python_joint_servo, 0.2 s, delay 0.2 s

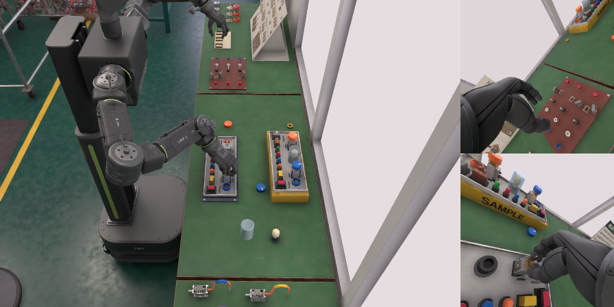R joints 86 77 -103 131 39 -77 94, 442 -318 62, 1 0 -100, 88 -48 1, 18, tips 12 24 104, 20 54 106, 5 54 105, -8 35 52, -18 33 47. L joints 129 102 -114 131 83 -70 17, 393 359 191, 0 0 -100, -97 26 0, 36, tips 13 -15 105, 20 -64 106, 6 -64 105, -9 -34 55, -18 -33 50. Torso joints 722. Base. Camera 451 -1184 1090, 0 68 -74, 100 1 1
right.servo_j([1.496, 1.341, -1.806, 2.295, 0.680, -1.336, 1.634])
right.gripper.move(0.018)
right.move_thumb(0.012, 0.024, 0.104)
right.move_index(0.020, 0.054, 0.106)
right.move_middle(0.005, 0.054, 0.105)
right.move_ring(-0.008, 0.035, 0.052)
right.move_little(-0.018, 0.033, 0.047)
left.servo_j([2.243, 1.786, -1.986, 2.292, 1.453, -1.221, 0.289])
left.gripper.move(0.036)
left.move_thumb(0.013, -0.015, 0.105)
left.move_index(0.020, -0.064, 0.106)
left.move_middle(0.006, -0.064, 0.105)
left.move_ring(-0.009, -0.034, 0.055)
left.move_little(-0.018, -0.033, 0.050)
torso.move(0.722)
base.move(0.000, 0.000, 0.000)

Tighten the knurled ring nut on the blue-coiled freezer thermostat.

right.servo_j([1.500, 1.384, -1.807, 2.292, 0.691, -1.234, 1.496])
right.gripper.move(0.021)
right.move_thumb(0.012, 0.022, 0.105)
right.move_index(0.020, 0.057, 0.106)
right.move_middle(0.005, 0.057, 0.105)
right.move_little(-0.018, 0.033, 0.048)
left.gripper.move(0.037)
left.move_thumb(0.012, -0.014, 0.105)
